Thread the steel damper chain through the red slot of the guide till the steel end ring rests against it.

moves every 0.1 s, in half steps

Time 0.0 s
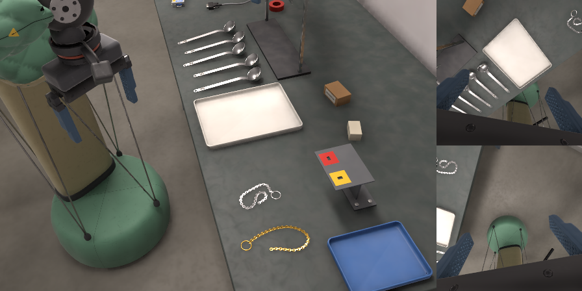C547 R444613373500600500434500425110e328576328 L523606463500600500434500425110e528569588

R497498499500500500460 L496496500
R507502503500500500460
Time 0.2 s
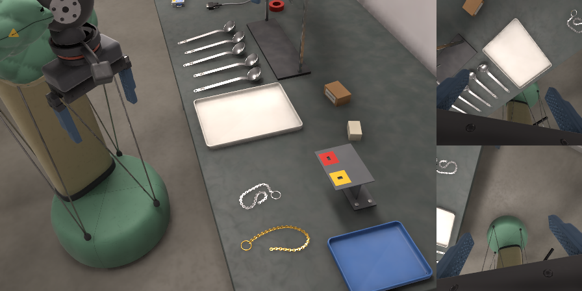C547 R444613373500600500434500425109e328576328 L523606463500600500434500425110e528569588

R523508507500498500460
R544518511500496500460 L498498501
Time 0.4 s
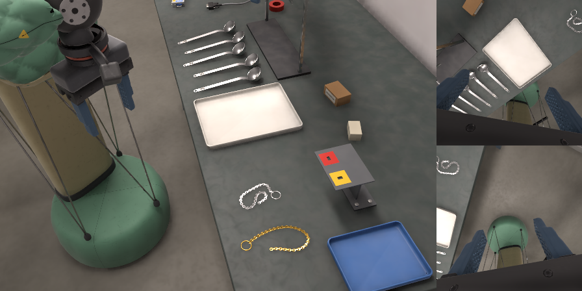C547 R448614374500600500435500424058e331576328 L523606463500600500434500425110e528569588

R564528513500496500471
R584540520500496500500
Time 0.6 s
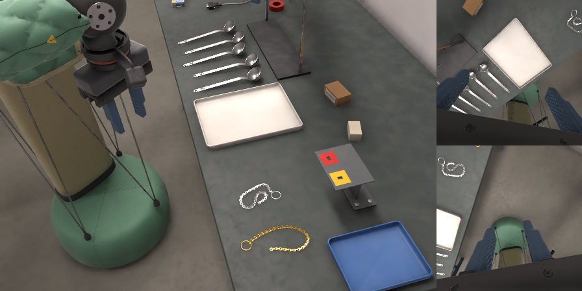C547 R456618376499600500436500423040e338578328 L523606463500600500434500425110e528570588

R598550523499494498500e605522516
R606560525499494498500e614524523
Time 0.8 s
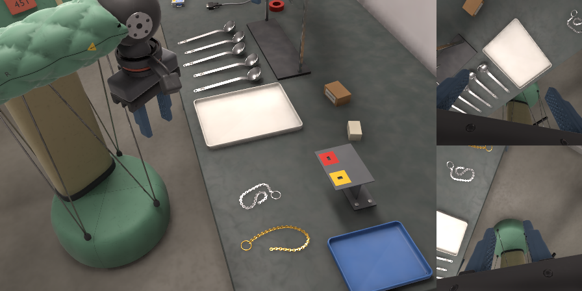C547 R467624378499600500438500422040e348579330 L524606463500600500434500425110e528569588

R609564526499494498500e614530527
R605568523499494498500e609540530
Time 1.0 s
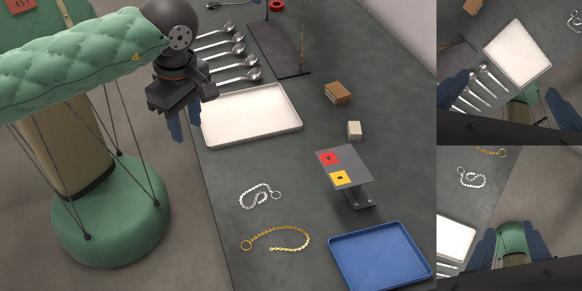C547 R477630380499600500439499421040e360582333 L524606463500600500434500425110e528569588

R599572522501492497500e608542536
R596578520501494497500e603544539
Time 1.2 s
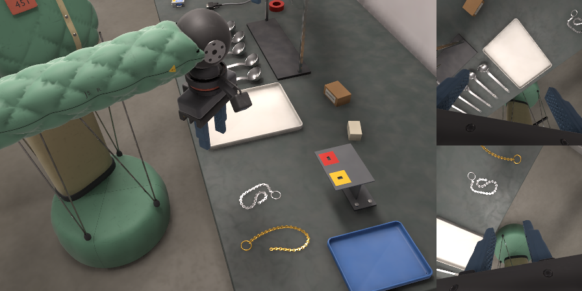C547 R490640383499600500442500419040e370586336 L524606463500600500434500425110e528569588

R590582518499494498500e594550539
R588590519499492498500e591554543
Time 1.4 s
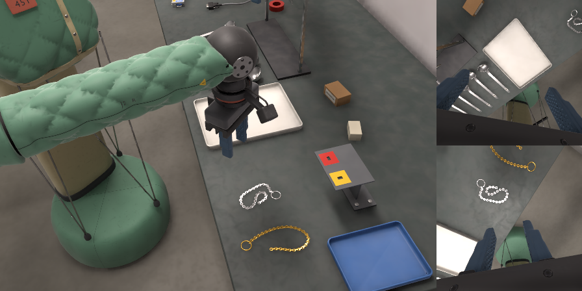C547 R500649385499600500444500417040e380590340 L524606463500600500434500425110e528569588

R581598519499492498500e586556546
R570608516499494498500e576566545
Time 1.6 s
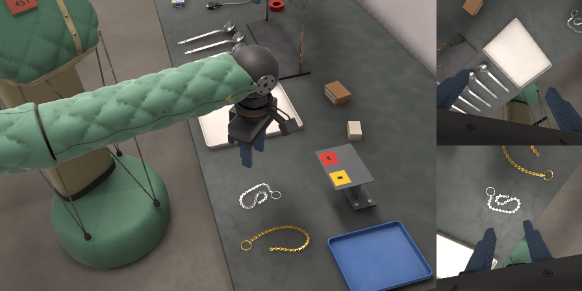C547 R509661387499600500446499416040e388595344 L523606463500600500434500425110e528569588

R561608512499496498500e566566544
R547602509501496497500
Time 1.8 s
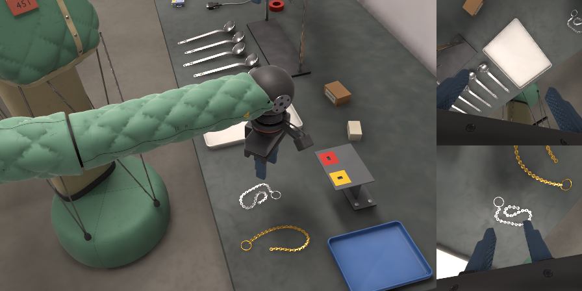C547 R516672389499600500447500415040e395601348 L524606463500600500434500425110e528570588

R532592507
R515574502
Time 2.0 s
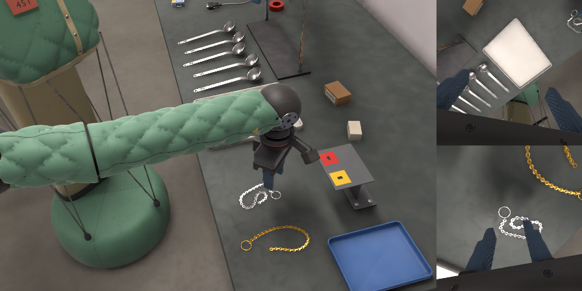C547 R519682389499600501448500415040e398607351 L524606463500600500434500425110e528569588

R508552502
R503530501499500498500
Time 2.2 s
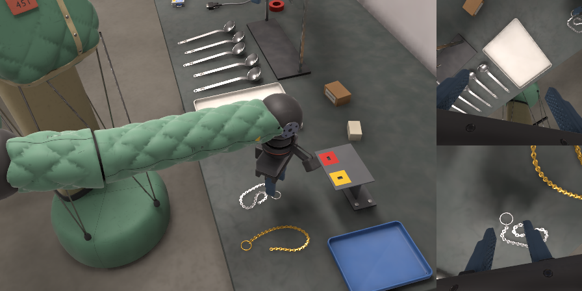C547 R520688389500600500448500415040e399611352 L523606463500600500434500425110e528569588

R500510500
hold
hold
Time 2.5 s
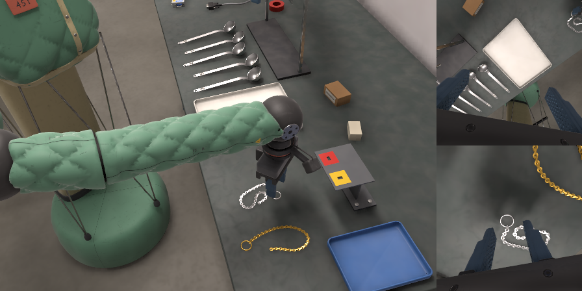C547 R520688389500600500448500415040e400612353 L523606463500600500434500425110e528569588

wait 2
R496496500
R493494500e512500509
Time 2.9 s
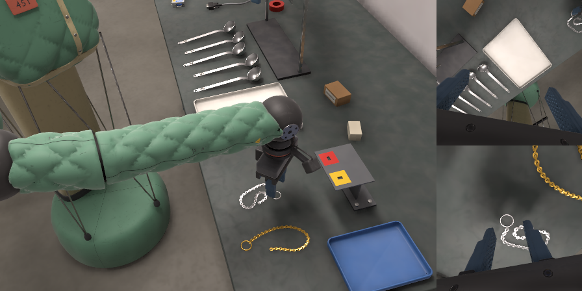C547 R520688389500600500448500415040e400612353 L524606463500600500434500425110e528569588

hold
hold
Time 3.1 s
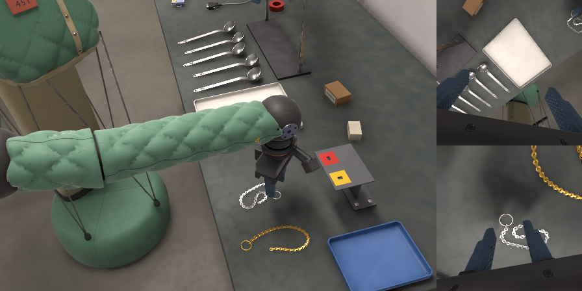C547 R520688389500600500448500415040e399611352 L523606463500600500434500425110e528569588

hold
hold
R501512502500500500496
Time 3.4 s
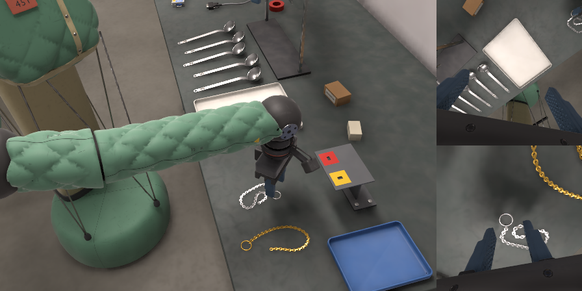C547 R520688389500600500448500415040e400611352 L524606463500600500434500425110e528569588

R502526503
R501534506
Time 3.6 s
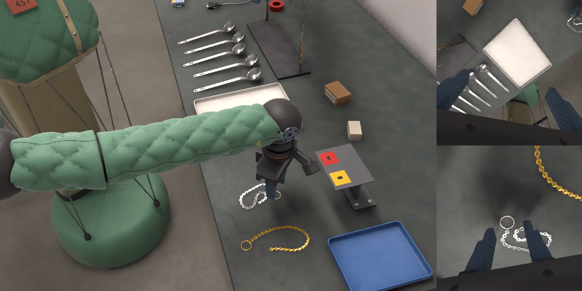C547 R520691390500600500448500415036e400613353 L523606463500600500434500425110e528569588

R500532504
R499526503
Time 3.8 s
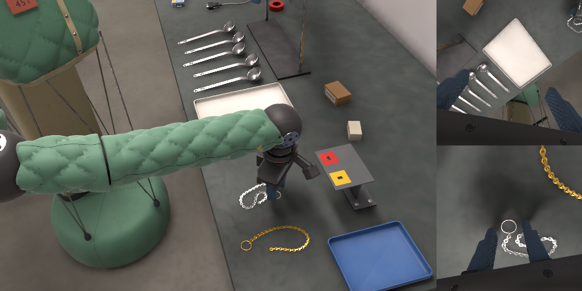C547 R521694390500600500448500415036e401615354 L524606463500600500434500425110e528569588

R498516501
R497508499
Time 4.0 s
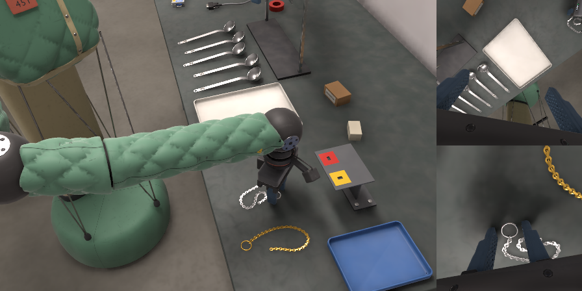C547 R521697390500600500448500415036e401616355 L524606463500600500434500425110e528569588

R497502499
hold
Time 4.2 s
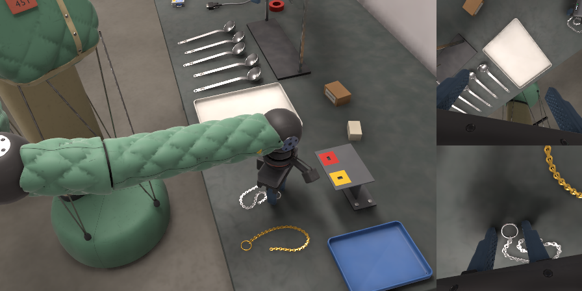C547 R521697390500600500448500415036e401617355 L523606463500600500434500425110e528569588

R497502499500500500496
hold
hold
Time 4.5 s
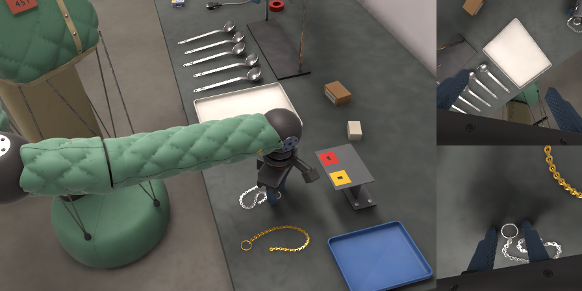C547 R521697390500600500448500415036e401617355 L523606463500600500434500425110e528569588

hold
R497502499500500500496
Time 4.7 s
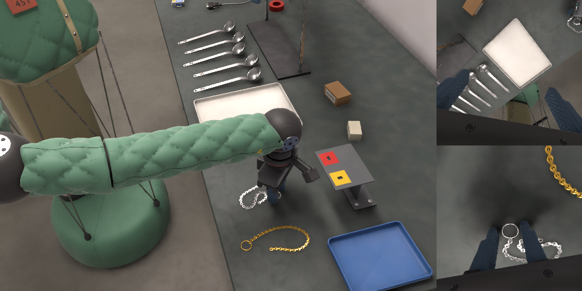C547 R521697390500600500448500415032e401617355 L524606463500600500434500425110e528569588

hold
R497502499500500500496
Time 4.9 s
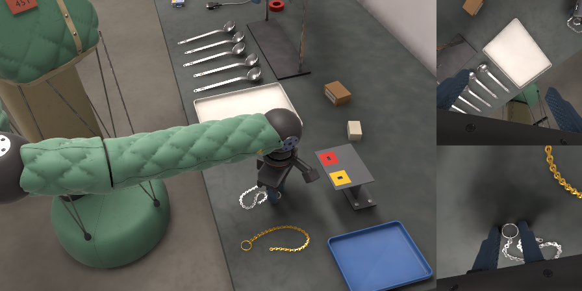C547 R521697390500600500448500415028e401617355 L523606463500600500434500425110e528569588

hold
R497502499500500500496
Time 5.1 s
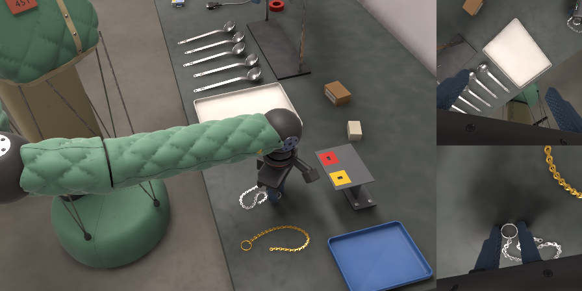C547 R521697390500600500448500415024e401617355 L523606463500600500434500425110e528569588

hold
hold
hold
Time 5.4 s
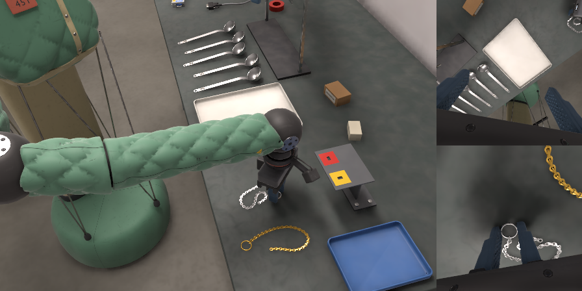C547 R521697390500600500448500415023e401617355 L523606463500600500434500425110e528569588

R493484497
R491462493500498500500e508484502
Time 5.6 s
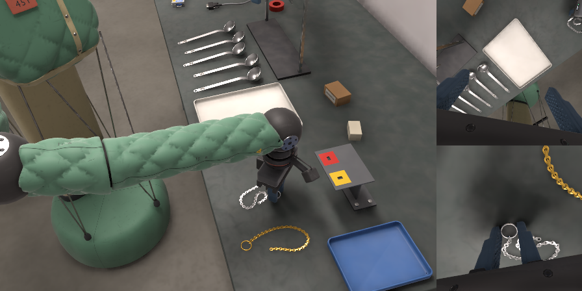C547 R521696390500600500448500415023e401616354 L524606463500600500434500425110e528569588

R489434490500494500500e502470496
R484412489500488500500e498464492
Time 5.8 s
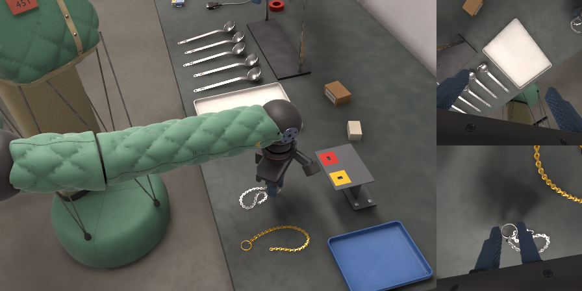C547 R520688388500600500451500413023e400612353 L524606463500600500434500425110e528569588

R480402486501482502500e495462491
R481398484502478503500e500458496
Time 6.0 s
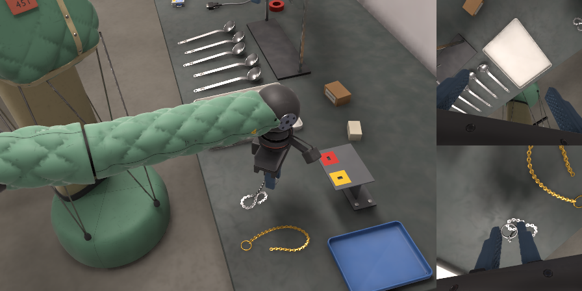C547 R518677387499600500457500409023e397607350 L523606463500600500434500425110e528569588

R484398484503472505500e502458499
R485396486502466503500e502454499
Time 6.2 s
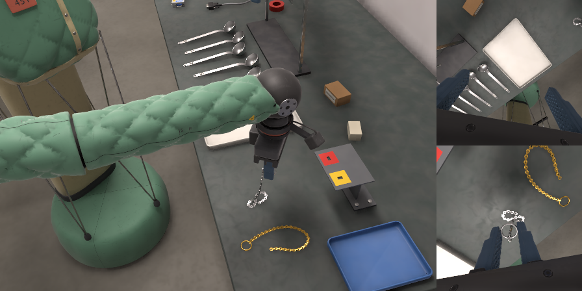C547 R516666385498600501468500405023e396601349 L523606463500600500434500425110e528569588

R485398490503460505500
R488396496503456505500
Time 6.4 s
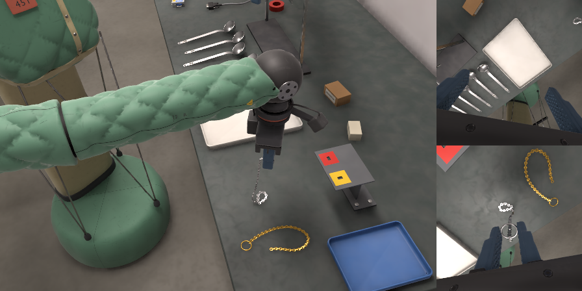C547 R515656384496600502483501401023e395596348 L524606463500600500434500425110e528569588

R493392500505454504500
R497396502505454504500e525458518
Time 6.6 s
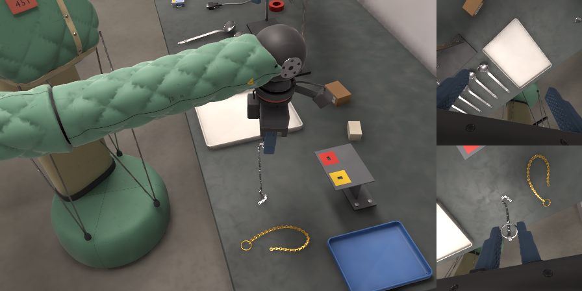C547 R515645384494600503500503400023e395591348 L524606463500600500434500425110e528569588

R500400507506456506500e531458524
R505394509505456504500e533458527
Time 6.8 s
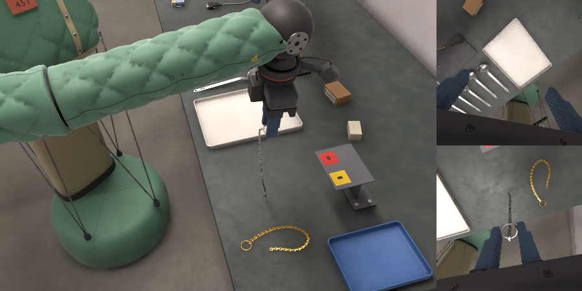C547 R515634385492600503517505402023e396585350 L523606463500600500434500425110e528569588

R514398508504462502500e538460533
R524394509504468502500e548460541
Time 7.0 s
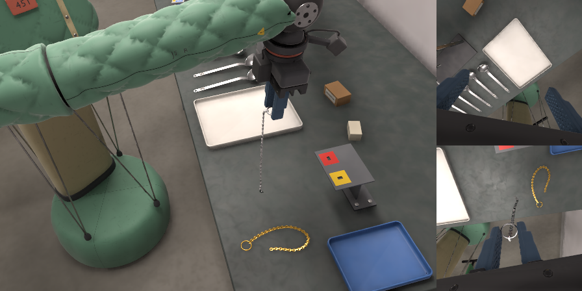C547 R517622386490599504531506405023e399580352 L523606463500600500434500425110e528570588

R534402510504476502500e559460551
R547410512503480501500
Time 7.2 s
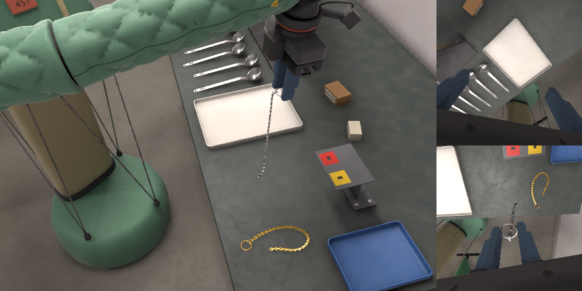C547 R522613387489599504538508408023e403575356 L523606463500600500434500425110e528569588

R561426512501486502500
R573450512500492500500 L497496499
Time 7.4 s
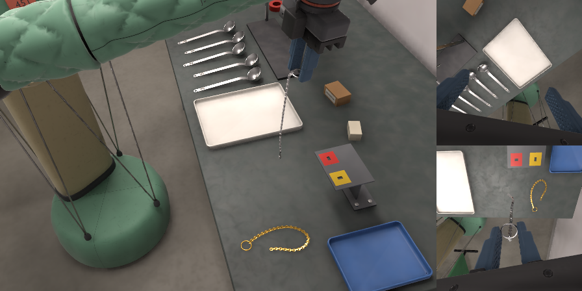C547 R529606389488599505543509410023e410571363 L523606463500600500434500425110e528569588

R577474512
R577488512
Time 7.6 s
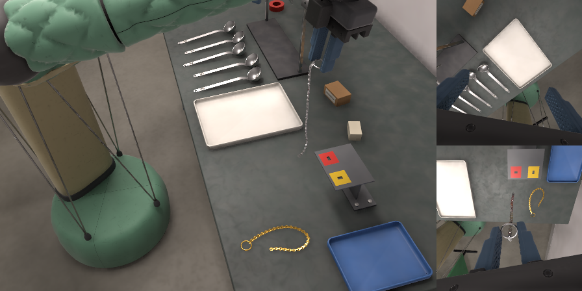C547 R538603390488599505544510410023e418570371 L524606463500600500434500425110e528569588

R567496511
R557498510
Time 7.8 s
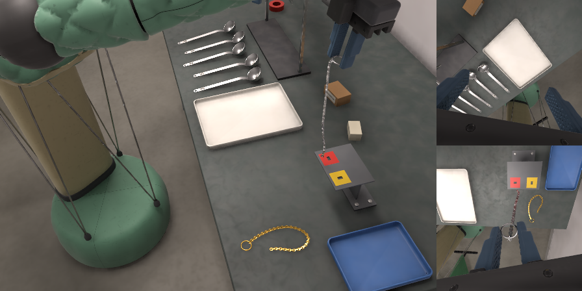C547 R546603391488599505544510410023e425569380 L524606463500600500434500425110e528569588

R541500506
R529500506499500498500
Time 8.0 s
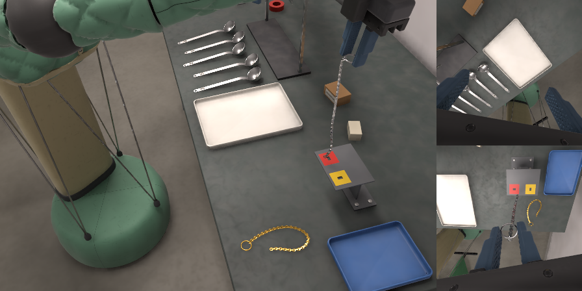C547 R550603392488599505544509410023e430569386 L524606463500600500434500425110e528569588

R515498502 L495496499
R507498500
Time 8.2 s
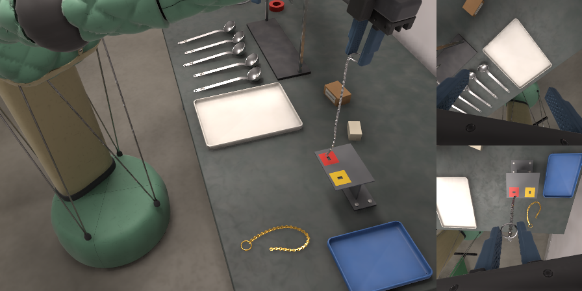C547 R553603392488599504544509410023e432569390 L523606463500600500434500425110e528569588

hold
hold
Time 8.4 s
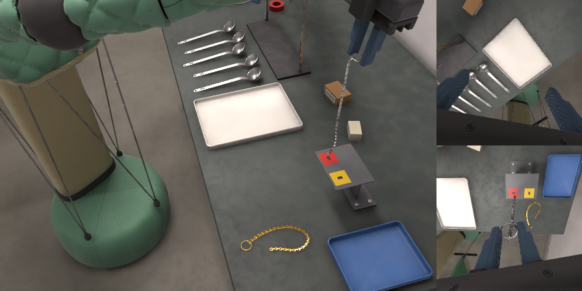C547 R553603392488599504544509410023e433569391 L523606463500600500434500425110e528569587

hold
R497498502
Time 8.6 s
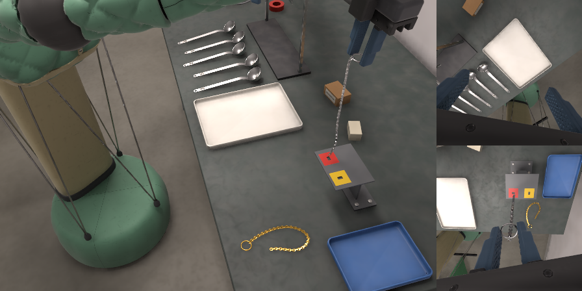C547 R553603392489599504544509410023e433569390 L523606463500600500434500425110e528569588

hold
hold
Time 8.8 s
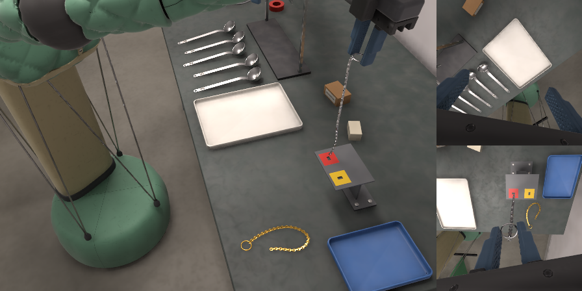C547 R553603392488599504543509410023e433570391 L524606463500600500434500425110e528569588

hold
L496496500
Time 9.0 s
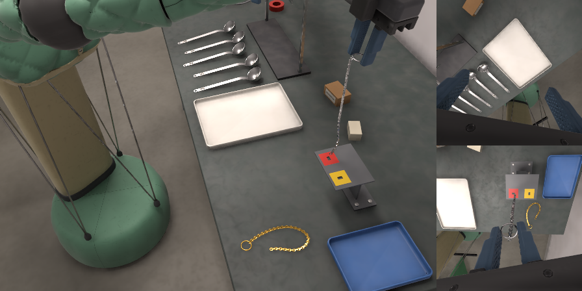C547 R553603392488599504543509410023e433570391 L524606463500600500434500425110e528569588

hold
hold
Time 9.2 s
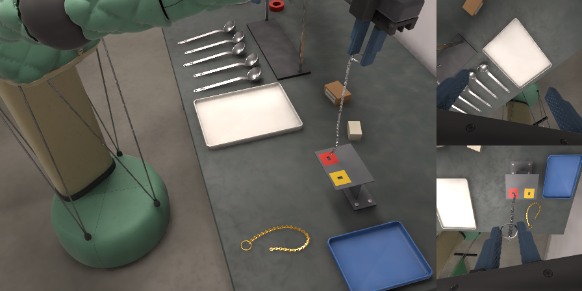C547 R553603392489599504543509410023e433570391 L523606463500600500434500425110e528569588

hold
hold
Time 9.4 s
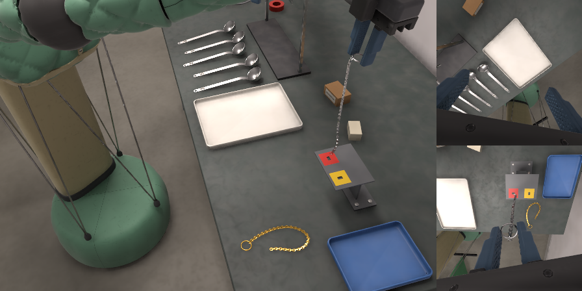C547 R553603392489599504543509410023e433570391 L523606463500600500434500425110e528569588

hold
hold
